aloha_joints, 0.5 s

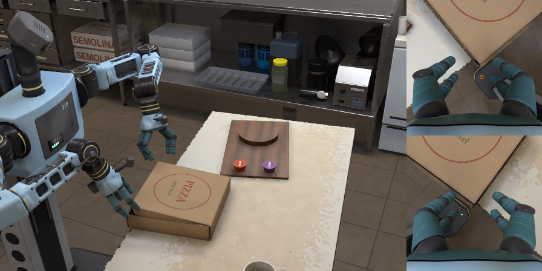R joints 81 65 -74 137 81 -75 124, 399 -132 100, 30 30 -91, 63 -77 -4, 63, tips 19 -40 131, 19 39 131, -19 40 131, -19 -40 131. L joints 93 65 -86 137 -93 72 -53, 389 125 102, 25 -31 -92, -60 -79 10, 63, tips 18 40 131, 19 -40 131, -19 -40 131, -19 40 131. Torso joints 566. Base. Camera 998 -1079 961, -30 80 -51, 95 32 -5
[1.624, 1.141, -1.506, 2.392, -1.627, 1.248, -0.927, 0.57, 0.018, 0.040, 0.131, 0.019, -0.040, 0.131, -0.019, -0.040, 0.131, -0.019, 0.040, 0.131, 1.405, 1.139, -1.298, 2.397, 1.412, -1.317, 2.156, 0.57, 0.019, -0.040, 0.131, 0.019, 0.039, 0.131, -0.019, 0.040, 0.131, -0.019, -0.040, 0.131, 0.566, 0.000, 0.000, 0.000]

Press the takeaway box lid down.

[1.618, 1.455, -1.418, 2.409, -1.630, 1.018, -1.194, 0.56, 0.018, 0.040, 0.131, 0.019, -0.039, 0.131, -0.019, -0.040, 0.131, -0.019, 0.041, 0.131, 1.376, 0.974, -1.316, 2.333, 1.130, -1.218, 2.312, 0.57, 0.018, -0.040, 0.131, 0.019, 0.039, 0.131, -0.019, 0.040, 0.131, -0.019, -0.040, 0.131, 0.566, 0.000, 0.000, 0.000]
